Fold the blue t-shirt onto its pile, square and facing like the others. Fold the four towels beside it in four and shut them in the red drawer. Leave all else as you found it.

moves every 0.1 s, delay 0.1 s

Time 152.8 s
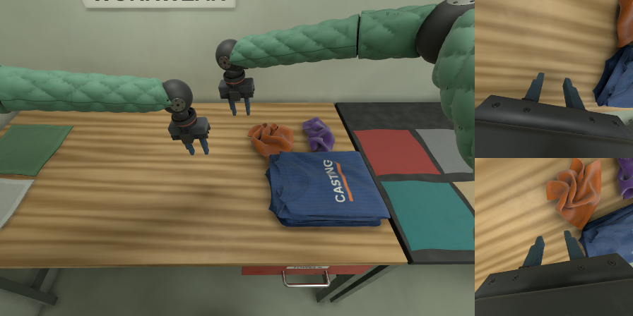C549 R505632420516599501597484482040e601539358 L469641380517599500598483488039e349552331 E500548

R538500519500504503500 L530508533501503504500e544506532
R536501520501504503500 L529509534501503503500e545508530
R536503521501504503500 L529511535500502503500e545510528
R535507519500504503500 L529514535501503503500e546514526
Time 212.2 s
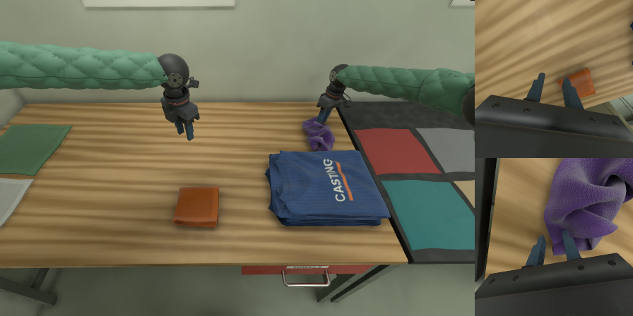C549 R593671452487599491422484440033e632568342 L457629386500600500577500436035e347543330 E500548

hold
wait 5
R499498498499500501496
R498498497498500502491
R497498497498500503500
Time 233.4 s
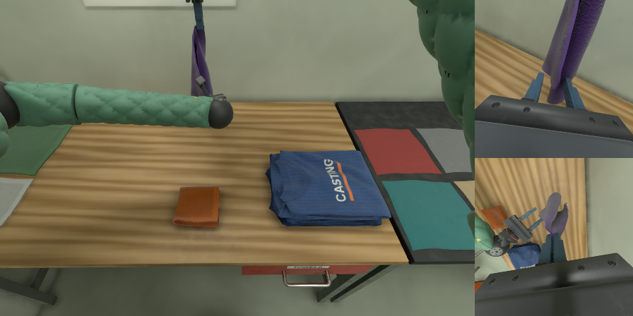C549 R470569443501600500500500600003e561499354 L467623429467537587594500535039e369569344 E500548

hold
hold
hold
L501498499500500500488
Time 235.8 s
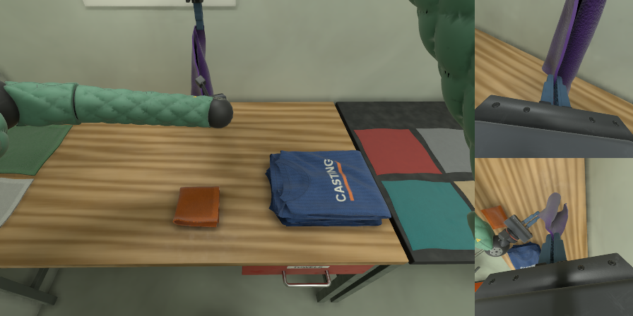C549 R470569443501600500500500600003e561499354 L467623429467537587594500535004e369569344 E500548

hold
hold
hold
hold
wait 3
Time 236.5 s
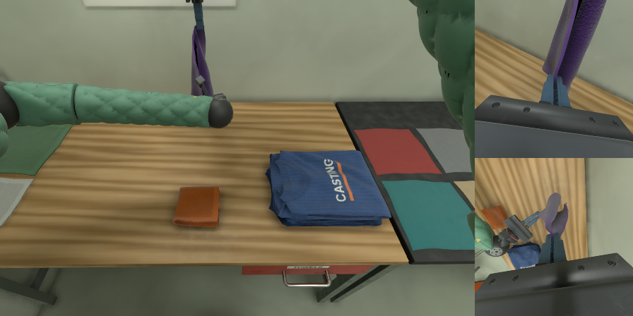C549 R470569443501600500500500600003e561499354 L467623429467537587594500535004e369569344 E500548

hold
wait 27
R502499499500497500500 L503498495498501499500
R503500499500493500500 L505497491496502499500
R505501500500489500500 L506495487494503498500
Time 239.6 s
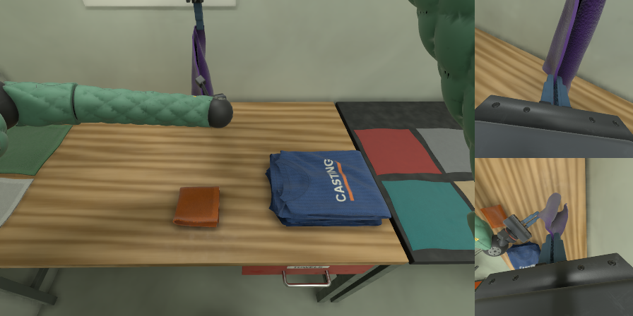C549 R470569444501600500497500600003e561499354 L467623428469539586594500534004e369569344 E500548

R507502501500486500500e494516506 L507494485493503498500
R508503502500484501500e494515506 L509493483492503497500
R507503502500484501500 L510493483492503497500
R508503502500484500500 L511492484491503497500e501495501
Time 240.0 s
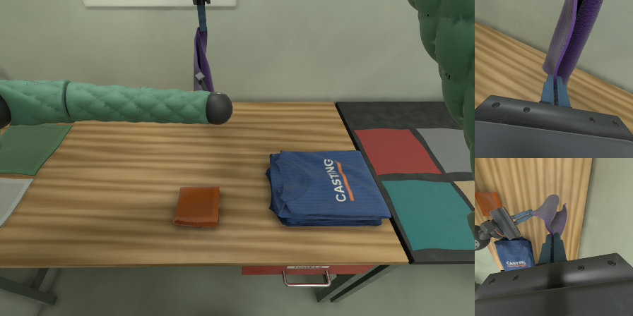C549 R472570445500600500477500597003e563500355 L470621422474549583595500530004e367568343 E500548

R508504502500484500500 L511492485491503498500e502494502
R509504502501484500500 L512492486491503498500e502495502
R511505502501484500500 L512493486490503497500e501498501
R512504502500484500500 L513491487490503497500
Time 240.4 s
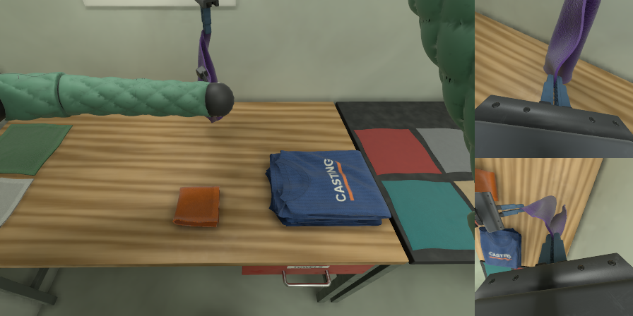C549 R475573446500600501456499590003e565503355 L474618416479560577597500526004e366565343 E500548

R512505503500483500500 L513491486490503498500
R513506503500484500500 L514490487491503498500
R514506503500484500500 L515490488490504497500
R515506503500484500500 L516489488490504497500
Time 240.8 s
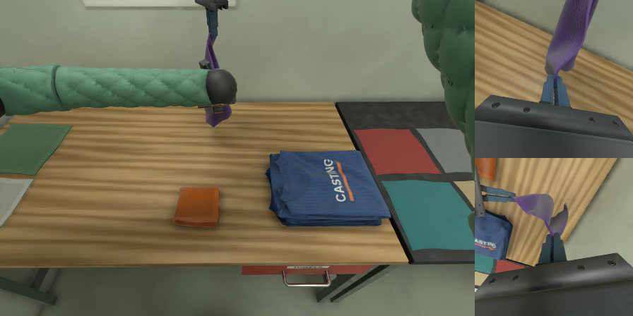C549 R480576448500600500436500577003e569506356 L479615411485571569598500522004e366563343 E500548

R515506504500484500500 L517489488490503498500e508494506
R516507503500484500500 L517488488489503498500
R517507503500484500500e500517505 L518488489488503498500
R518507503500485500500e500514504 L518488489488503498500
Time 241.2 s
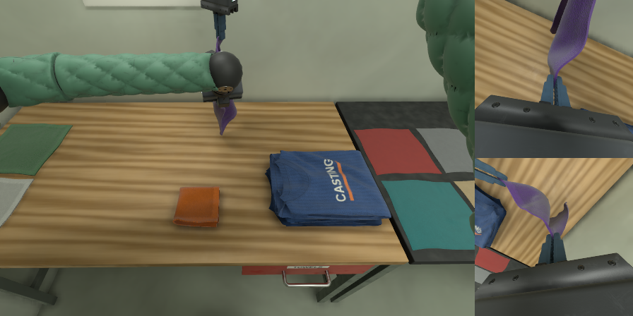C549 R486579450500600500420500560003e574510357 L486611407490581558599500517004e369560345 E500548

R518507503500485500500 L519487489488504499500
R519508503500484500500 L520486488487504499500
R520508502500484500500 L521485489487504499500
R522509502500485500500 L522484489486503499500
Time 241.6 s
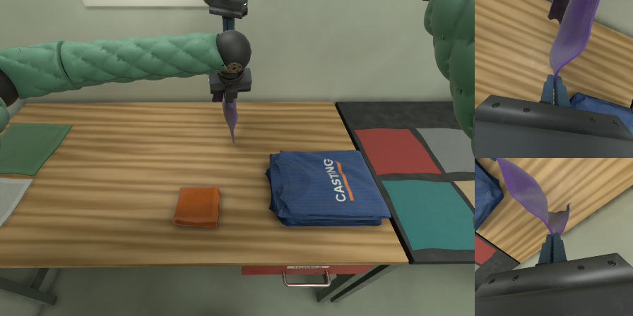C549 R493583452500600500409500541003e578512357 L493606403495590543599500512004e374558348 E500548

R523509502500485500500 L523483489485503499500
R524509502500485500500e506516503 L524483490485504499500
R525510502500484500500e506516503 L524481490484504499500
R525510502500484500500e508518502 L526480490483504499500
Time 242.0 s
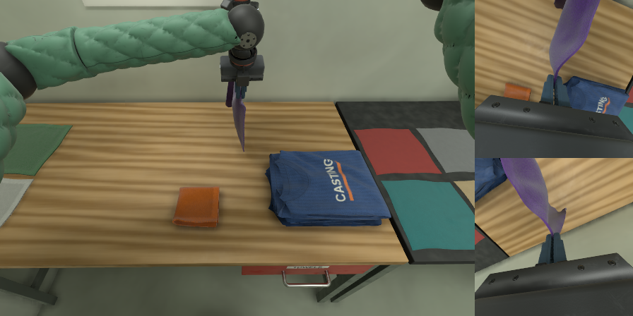C549 R502587453500600500402500521003e585516357 L502600399498597523600501506004e381556352 E500548

R525510502500486500500e506518503 L525480490484504499500
R521508501500488500500 L521483492487504499500
R515506500500491500500 L515487494491503499500
R507502499 L507493496495501499500
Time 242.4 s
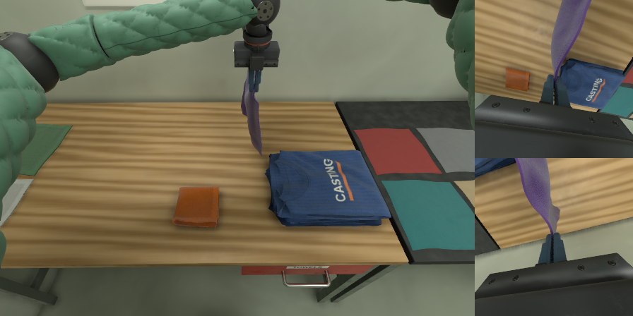C549 R511592454500600500400500502003e591518356 L511593396500600503600500501004e391554356 E500548

hold
hold
hold
hold
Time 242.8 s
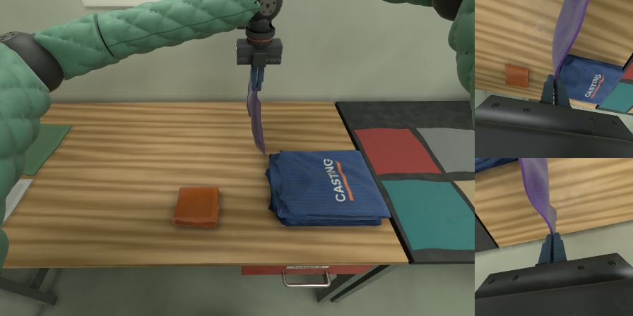C549 R512592454500600500400500500003e593519356 L512592395500600500600500501004e393554357 E500548

hold
hold
R499498499 L499499499
hold
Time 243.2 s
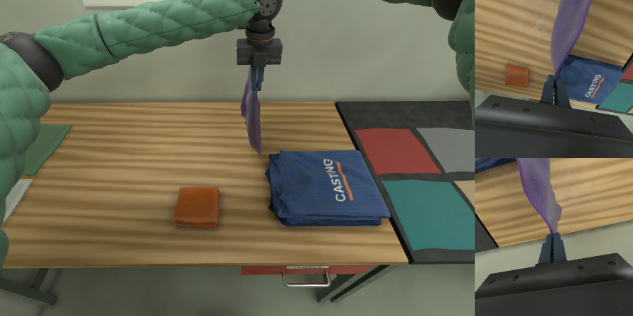C549 R512592454500600500400500500003e593519356 L512592395500600500600500501004e393554357 E500548

hold
hold
hold
hold
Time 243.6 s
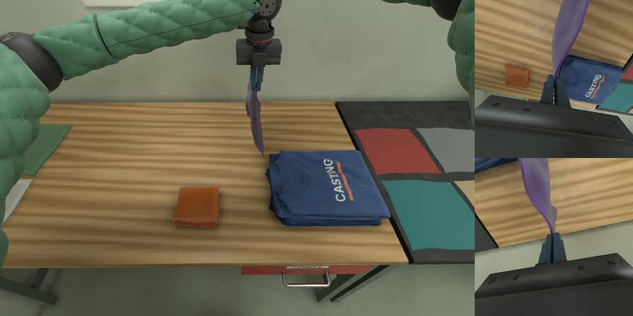C549 R512592454500600500400500500003e593519356 L512592395500600500600500501004e393554357 E500548

hold
B500503500
B500511500
B500523501
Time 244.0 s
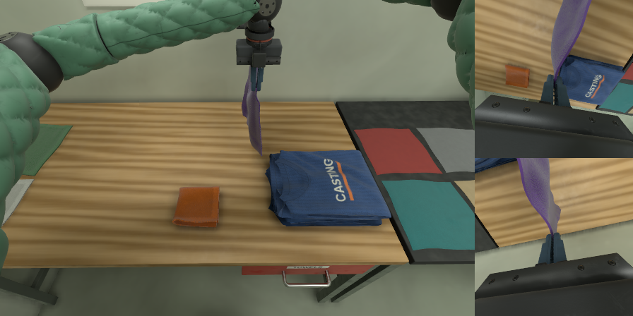C549 R511592454500600500400500500003e592519356 L512592395500600500600500501004e393554357 E500548

L496498499 B499535501
B499545501
B499553500
B500556501
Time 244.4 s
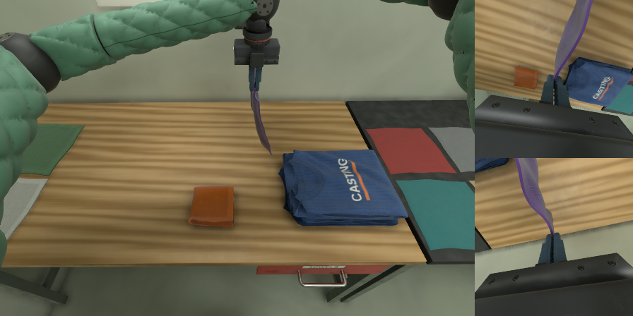C549 R510592454500600500400500500003e593519356 L510592395500600500600500501004e393554356 E500548

B499556502
B499551502
B499545502
B499535502
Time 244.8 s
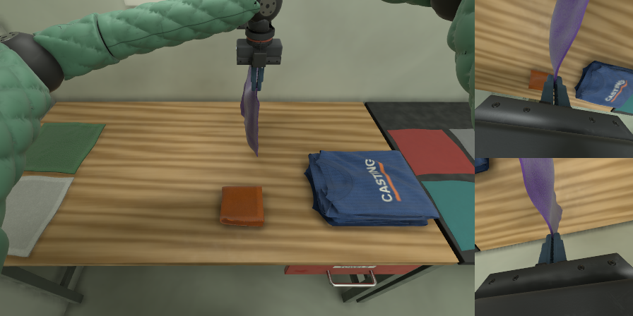C549 R512592454500600500400500500003e596519356 L512592395501600500600499501004e397554357 E500548

B499523501
R503498498
hold
hold
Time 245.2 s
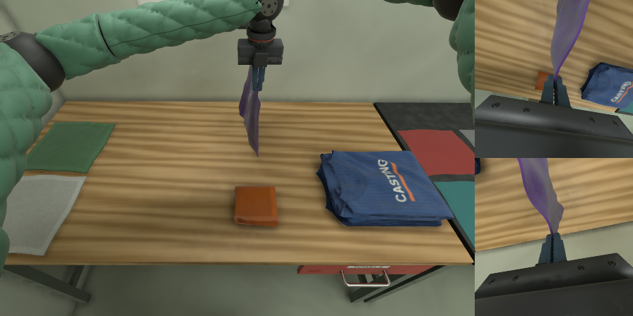C549 R513592454500600500400500500003e595519356 L513592395501600500600499501004e396554357 E500548

hold
L496498499500500500500
Le503500501
L498498498
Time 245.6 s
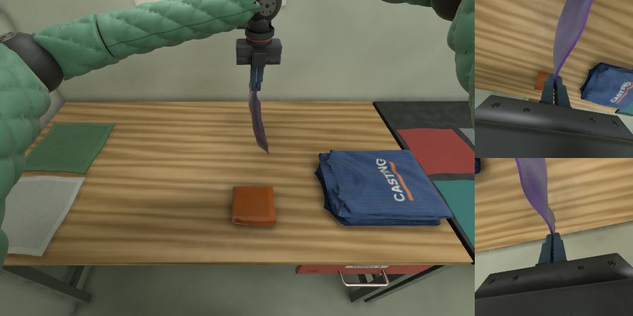C549 R511592454500600500400500500003e592519356 L512592395500600500600500501004e392554357 E500548

hold
hold
hold
hold
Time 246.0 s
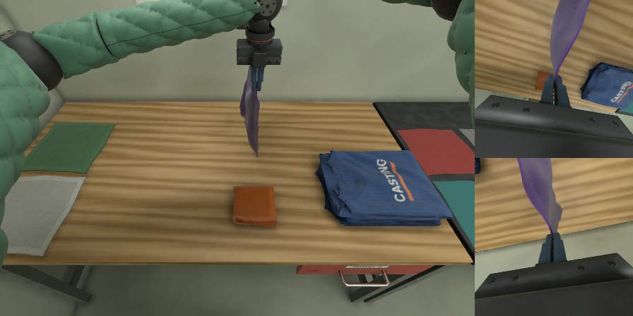C549 R512592454500600500400500500003e593519356 L512592395500600500600500501004e393553357 E500548

R500498498
hold
hold
hold
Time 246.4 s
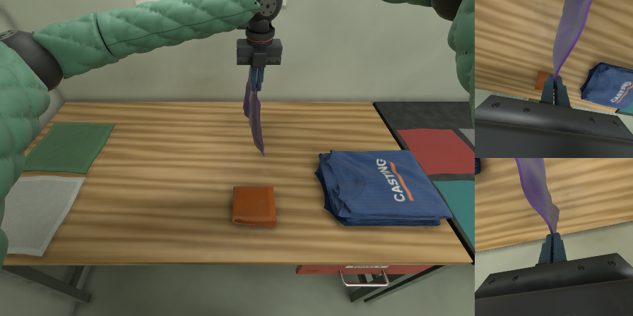C549 R512592454500600500400500500003e593519356 L512592395500600500600500501004e393553357 E500548

hold
hold
hold
hold
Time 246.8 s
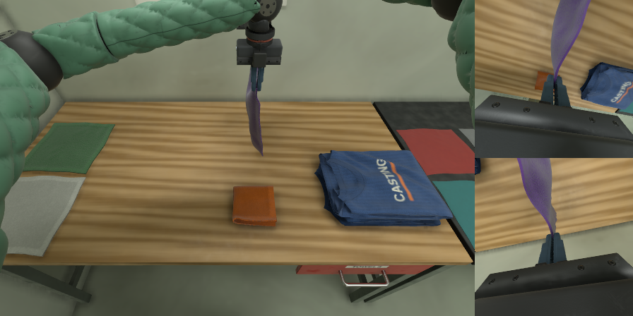C549 R512592454500600500400500500003e593519356 L512592395500600500600500501004e393553357 E500548

hold
hold
hold
hold
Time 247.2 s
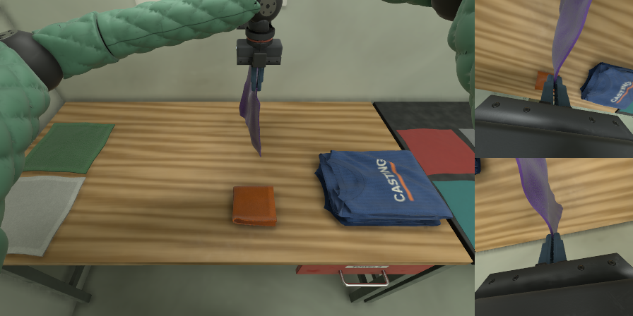C549 R512592454500600500400500500003e593519356 L512592395500600500600500501004e393553357 E500548

hold
hold
hold
hold
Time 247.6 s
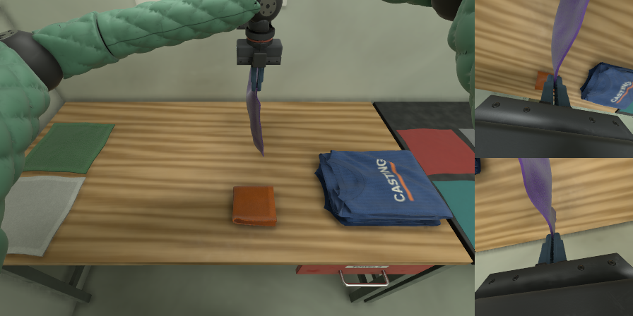C549 R512592454500600500400500500003e593519356 L512592395500600500600500501004e393553357 E500548

hold
hold
hold
hold
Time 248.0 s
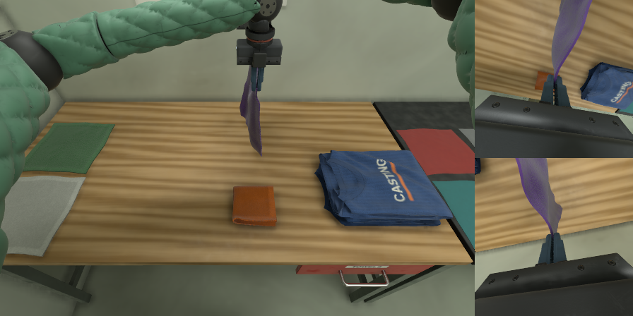C549 R512592454500600500400500500003e593519356 L512592395500600500600500501004e393553357 E500548

hold
hold
hold
hold
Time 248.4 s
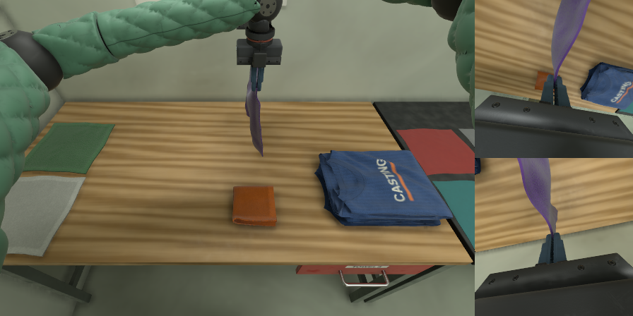C549 R512592454500600500400500500003e593519356 L512592395500600500600500501004e393553357 E500548

R499507499 L499507497
R499515499 L498516495
R497524500 L496524493500501500500
R495527501 L493527494
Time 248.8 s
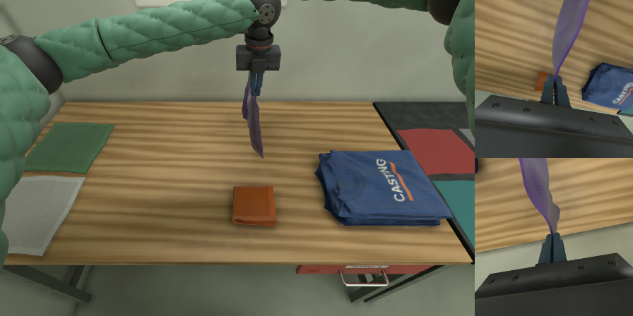C549 R511597454500600500400500500003e592521357 L511597394500600500600500500004e392555357 E500548

R489526500500500499500e476521510 L488526495500500499500
R484522499500500497500 L483522497500500497500
R476518498501500495500 L476519498500500495500
R472518497501500494500 L472518499500500494500e470516485
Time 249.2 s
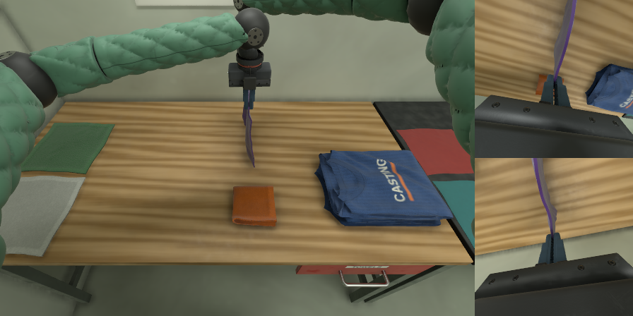C549 R506608455502600500400502500003e587526358 L506608393502600500600498500004e386562354 E500548

R471518498501500495500 L471518499500500495500e470516484
R473518499500500495500 L473518499500500496500e475517485
R476520499500500496500 L476520499500500496500e478520485
R476520499500500496500 L477520499500500496500e477517484
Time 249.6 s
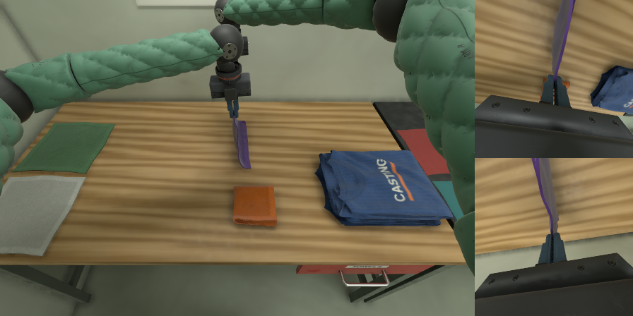C549 R495616455510600500400510500003e576530362 L495616393510600500600490500004e375568347 E500548

R477520499501500497500 L476520499500500496500
R476520498501500497500 L476520498500500497500
R476520498500500497500 L476520498500500498500
R475519498e455526501 L476520499
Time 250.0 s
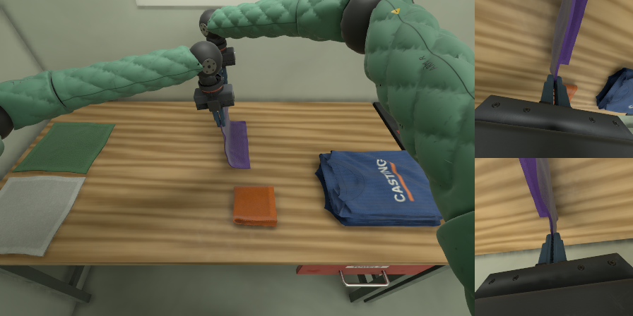C549 R485625455514599500401514500003e563536363 L485625393515599500599485500004e364574340 E500548

R476520498500500499500e456529501 L475519500500500499500
R476519499501500499500e456531500 L475520499500500499500
R476519499e455533499 L476520498500500499500
R475520498501499499500e453533496 L475520499e485510485
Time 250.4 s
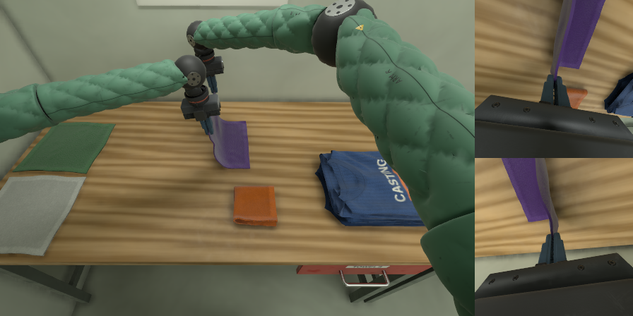C549 R475634455516599500401516501003e551543364 L474634393516599500599484500004e356577333 E500548

R475519498e452534494 L475520499e486507486
R476518498e453534493 L476518499
R481515498500500500500e456533492 L480516499500500500500
R488510498 L486510499
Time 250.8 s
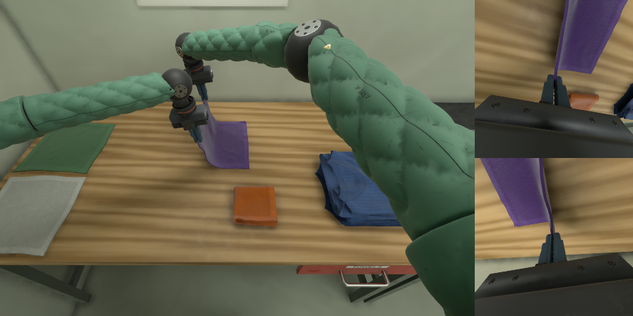C549 R464643455517599500401517500003e539551363 L464643393517599500599483500004e350580327 E500548

R495504498 L494505499
hold
hold
hold
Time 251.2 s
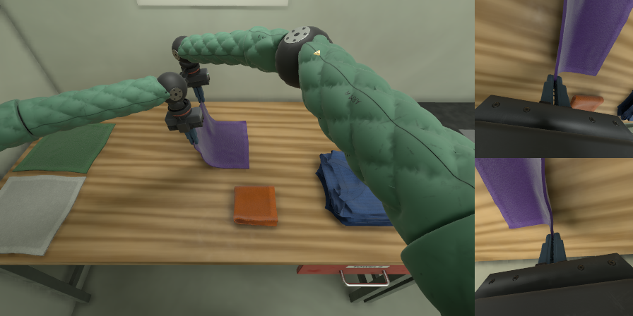C549 R462644455517599500401517500003e534553362 L462644393517599500599483500004e347581324 E500548

hold
hold
hold
hold
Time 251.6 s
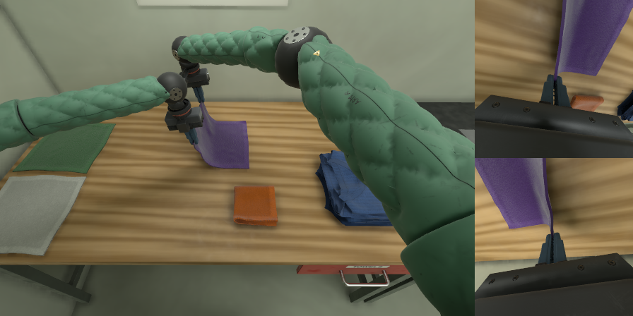C549 R462644455517599500401517500003e534554362 L462644393517599500599483500004e347581324 E500548

hold
hold
hold
hold
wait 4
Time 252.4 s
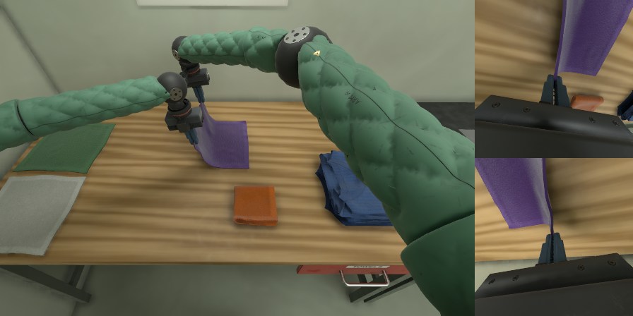C549 R462644455517599500401517500003e534554362 L462644393517599500599483500004e347581324 E500548

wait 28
R507498498500500503500 L507498498501500503500
R512498498500500506500 L513498498501500506500
R520498499500500511500 L522497497500500511500
R524498498500500514500 L525498497500500514500
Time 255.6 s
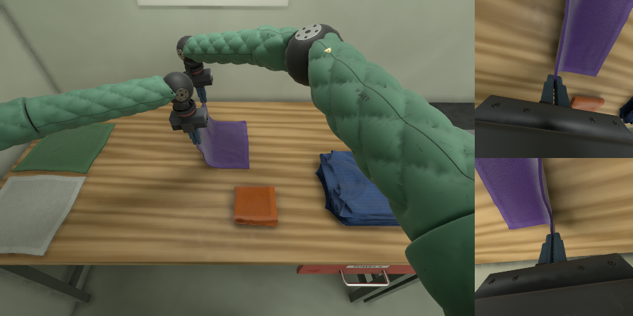C549 R465644455512599500401512500003e540553363 L465644393512599500599488500004e350580327 E500548

R527497498500500515500 L527498497500500515500
R526498498500500515500e540511501 L527499498500500514500
R524500498500500514500e534513500 L525501498500500514500
R524503498500500514500 L525503499500500514500
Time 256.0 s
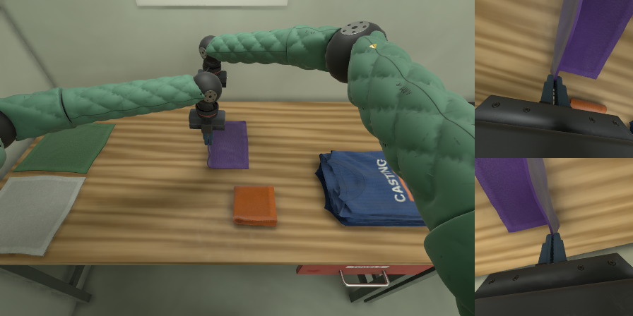C549 R474645454491600500400491500003e560552364 L475645392492600500600508500004e363579338 E500548

R525507498500500514500 L525507498500500514500e547499527
R526509499500500514500 L526508499500500514500
R526510499500500515500 L525509499500500514500
R524510498500500515500 L524511498500500514500e551493523
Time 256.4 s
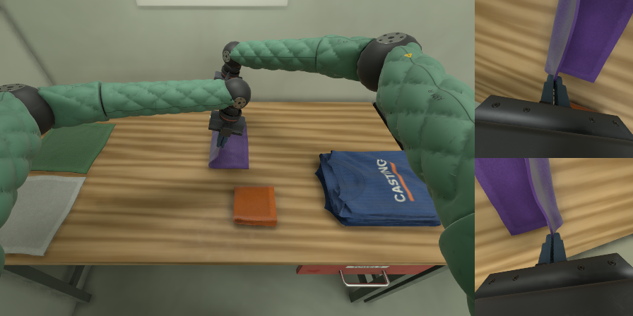C549 R484648454472596500404472500003e579557363 L485648392472596500596528500004e380577349 E500548

R523511498500500515500 L523512498500500515500e553484523
R521513498500500516500 L522512499501500516500e559479523
R521515499500500516500 L521515499500500515500e559484519
R520516499500500515500 L520516499500500515500e560485516
